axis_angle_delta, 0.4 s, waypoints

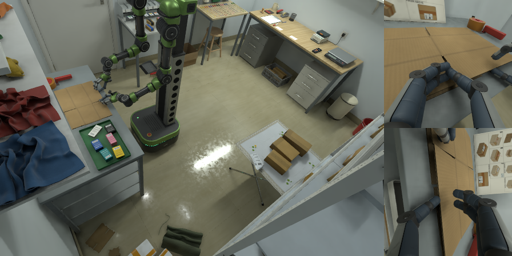R 504 -111 39, 78 35 -53, 56 0 83, 24, tips 0 -24 146, 12 18 146, -12 18 146. L 522 22 33, 80 -46 -38, -47 -88 8, 0, tips 0 4 144, 12 -4 146, -12 -4 145. Base. Camera 809 1331 1333, -46 -43 -77, -81 57 16

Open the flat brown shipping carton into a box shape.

right position: 0.6 0.0 1.9; rotation: 0.01 -1.00 0.00 18.0; gripper: 0.9; thumb: 0.0 0.7 -0.2; index: 0.0 0.0 0.0; middle: 0.0 0.0 0.0
left position: -0.3 0.0 -1.0; rotation: 0.27 0.92 -0.29 1.3; thumb: 0.0 -0.1 0.0; index: 0.0 0.0 0.0; middle: 0.0 -0.2 0.1
base: 0.0 0.0 0.0
